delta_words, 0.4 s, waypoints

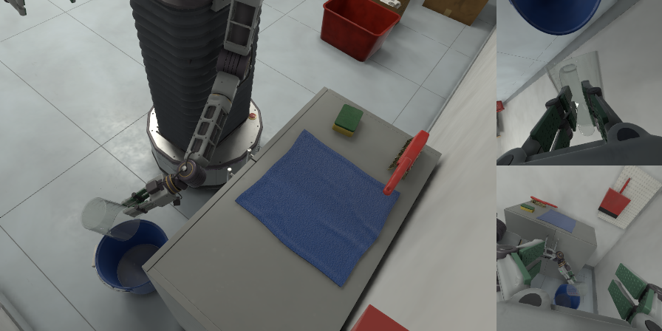R -435 481 759, 67 37 -65, -65 -14 -75, 112. L -297 998 473, -83 45 -33, 35 -3 -94, 20. Camera 1563, 7 83 55, 100 -8 0

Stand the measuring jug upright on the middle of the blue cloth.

R right 0 tipaway 0 L left 1 away 14 tipnear 10 cw 5 tipright 2 close 20
